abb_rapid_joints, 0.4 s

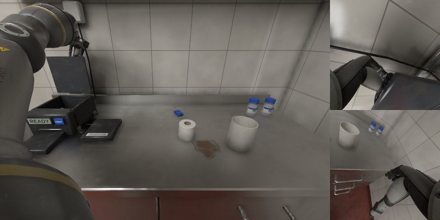R joints 126 41 -64 124 -105 107 -105, 603 -100 165, -7 0 -100, 100 0 -7, 81, tips 13 -10 103, 18 89 104, 3 90 105, -11 90 102, -24 88 86. L joints 8 118 4 28 103 -55 -10, 501 867 255, -23 39 -89, -70 -70 -13, 7, tips 12 -22 106, 17 -38 104, 3 -46 103, -10 -47 101, -23 -43 92. Torso joints 125. Camera 304 65 342, 63 63 -45, 71 -71 0
T_ROB_R: MoveAbsJ [126.2,41.0,-63.8,123.7,-105.4,106.5,-104.7], vmax, fine, tool0;
T_ROB_R: g_MoveTo 80.6;
T_ROB_R: Set_thumb [12.5,-10.4,103.3];
T_ROB_R: Set_index [17.7,89.0,104.3];
T_ROB_R: Set_middle [3.3,89.6,105.3];
T_ROB_R: Set_ring [-10.5,89.9,102.2];
T_ROB_R: Set_little [-23.7,87.8,85.8];
T_ROB_L: MoveAbsJ [7.9,117.9,3.6,27.5,103.0,-54.6,-9.6], vmax, fine, tool0;
T_ROB_L: g_MoveTo 7.2;
T_ROB_L: Set_thumb [11.6,-22.3,106.2];
T_ROB_L: Set_index [16.6,-38.4,104.1];
T_ROB_L: Set_middle [3.4,-45.7,103.2];
T_ROB_L: Set_ring [-10.2,-46.8,101.2];
T_ROB_L: Set_little [-22.8,-42.7,91.7];
Set_torso [124.9];

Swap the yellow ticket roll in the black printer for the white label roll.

T_ROB_R: MoveAbsJ [126.2,41.1,-63.6,123.9,-105.3,106.6,-104.5], vmax, fine, tool0;
T_ROB_L: MoveAbsJ [10.6,118.5,2.6,28.6,101.1,-51.6,-7.4], vmax, fine, tool0;
T_ROB_L: g_MoveTo 19.6;
T_ROB_L: Set_thumb [12.5,-20.5,104.1];
T_ROB_L: Set_index [16.0,-52.0,105.4];
T_ROB_L: Set_middle [3.4,-55.8,104.6];
T_ROB_L: Set_ring [-10.3,-55.5,101.7];
T_ROB_L: Set_little [-23.3,-52.7,91.7];
